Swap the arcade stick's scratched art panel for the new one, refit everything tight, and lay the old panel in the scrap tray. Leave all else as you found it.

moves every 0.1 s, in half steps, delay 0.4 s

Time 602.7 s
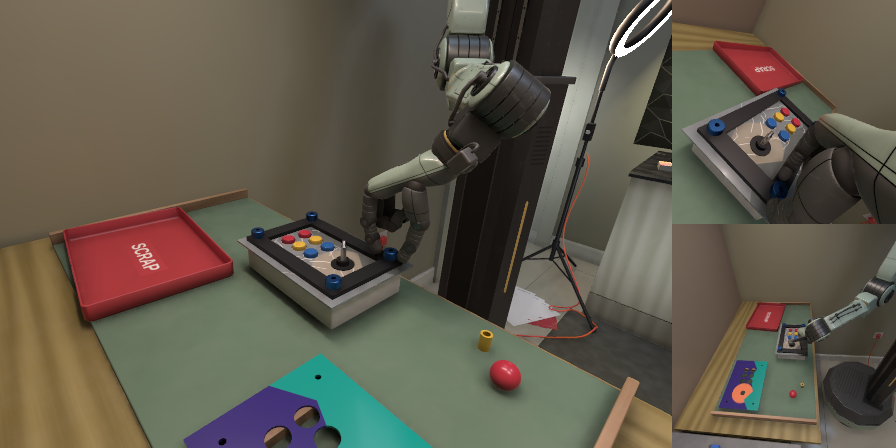C524 R524566381500600500423500564014t519533649i521580650m508553590r487548580e562500449

Rt500505500i500494500
R500500500500494500500i500494500
R500498500500488500500t500499500i501493500
R500500500500478500500t500501500i500498500
R500500500500466500500t501506499i501494498m500500499r500500499
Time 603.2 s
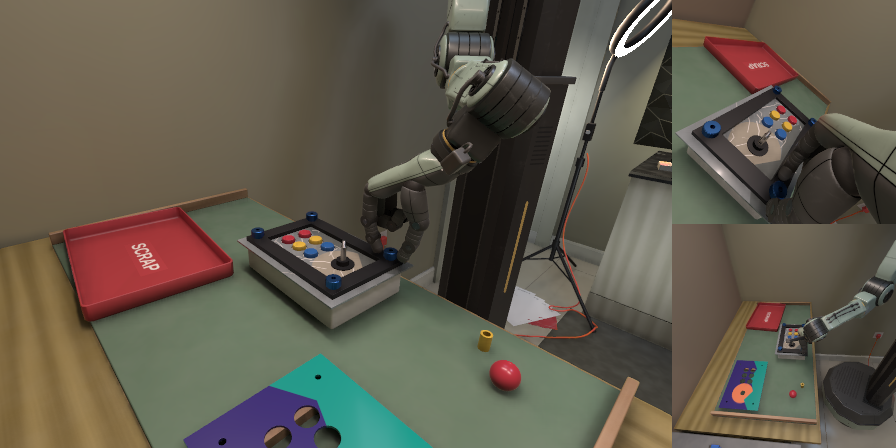C524 R524567381500600500422500563012t519535649i521577651m508553590r487548580e563500450

R502500500498446498500t501512497i502490496m500500496r500500496
R502500500498428498500t501514496i502486495
R500500500500422500500m500500496r500500496
R500500502498420502500i502485496m500500496r500500497
R500500502498422500500r500500497
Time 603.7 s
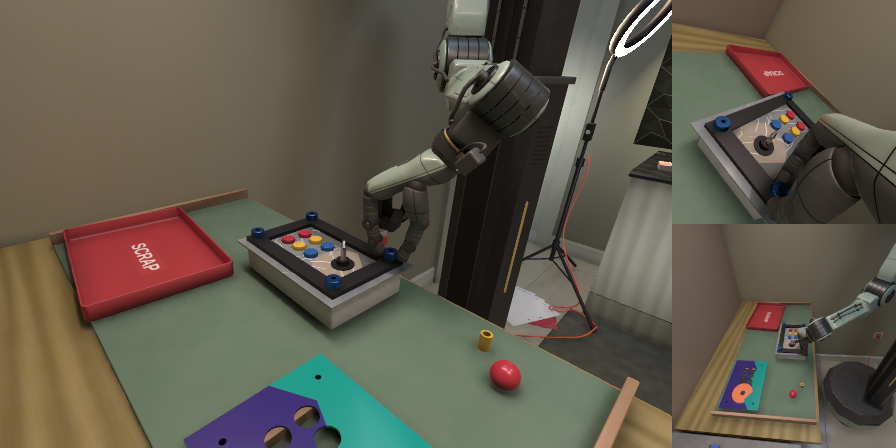C524 R524566381500600500410500544008t520537649i521574651m508553589r487548579e564504458

R500500502498430500500m500500496r500500497
R500500502498436500500m500500496r500501497
R502500502498438500500
R500500502498442500500m500500497r500501497
R500500502500446498500m500500497r500501497
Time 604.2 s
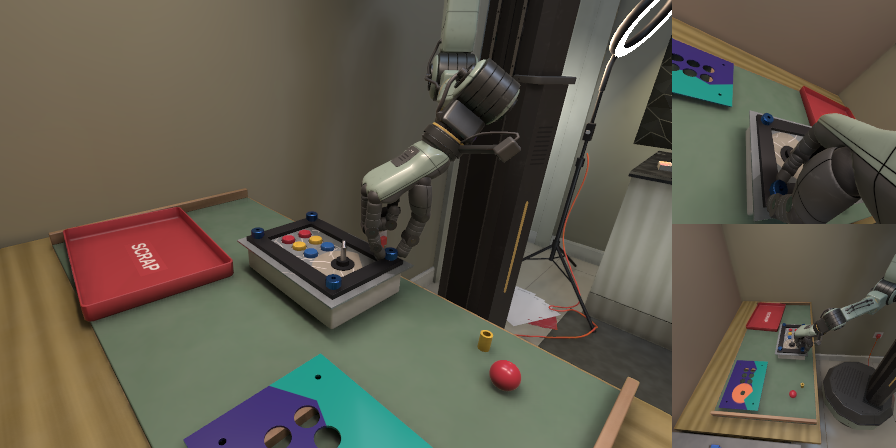C524 R524567381501600501404501472006t520538648i521573651m508553583r487548573e566509479

R500500502500448498500
R500500502498450500500m500501497r500502498
R500500502498450500500
R500500502500450498500
R500500502500450498500
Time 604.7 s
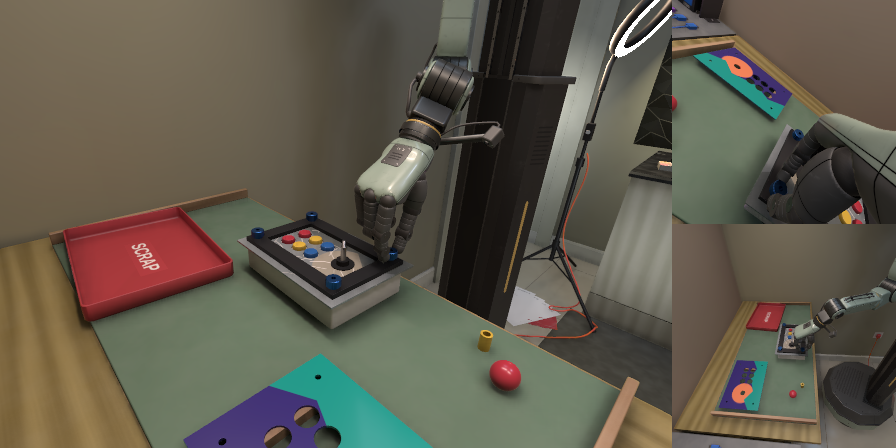C524 R524566380500600501434501425007t520538648i521573651m508553578r487550569e567510488

R500500502500450498500
R500500502500450498500
R500500502500446498500
R500500502502442498500
R500500502502440498500
